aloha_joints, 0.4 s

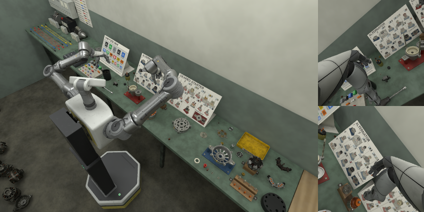R joints 117 47 -97 93 -91 57 -132, 629 -2 281, 5 -12 -99, 91 42 -1, 56, tips 13 15 134, 26 87 135, 7 87 135, -11 44 71. L joints -10 85 43 138 87 -89 42, 432 457 305, 0 0 -100, -100 0 0, 104, tips 9 10 133, 25 -112 135, 6 -113 135, -11 -113 131. Torso joints 702. Base. Camera -192 -774 1254, 49 44 -76, 68 -73 2
[-0.167, 1.488, 0.759, 2.407, 1.515, -1.555, 0.741, 1.00, 0.009, 0.010, 0.133, 0.025, -0.112, 0.135, 0.006, -0.113, 0.135, -0.011, -0.113, 0.131, 2.037, 0.816, -1.694, 1.628, -1.593, 0.995, -2.301, 0.54, 0.013, 0.015, 0.134, 0.026, 0.087, 0.135, 0.007, 0.087, 0.135, -0.011, 0.044, 0.071, 0.702, 0.000, 0.000, 0.000]

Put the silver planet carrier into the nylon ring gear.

[-0.167, 1.489, 0.758, 2.407, 1.515, -1.554, 0.741, 1.00, 0.009, 0.010, 0.133, 0.025, -0.112, 0.135, 0.006, -0.113, 0.135, -0.011, -0.113, 0.131, 1.980, 0.775, -1.721, 1.661, -1.697, 0.943, -2.210, 0.54, 0.013, 0.015, 0.134, 0.026, 0.087, 0.135, 0.007, 0.087, 0.135, -0.011, 0.044, 0.071, 0.702, 0.000, 0.000, 0.000]
